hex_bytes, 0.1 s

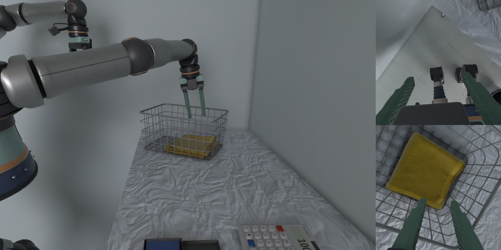R 38 206 916, 19 98 9, 98 -19 -1, 39. L -385 89 954, 0 100 0, 76 0 -64, 80. Camera 361, 1 26 96, 100 -3 0

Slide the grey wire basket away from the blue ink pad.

82F7BE7858098326C2819800800800800800800000
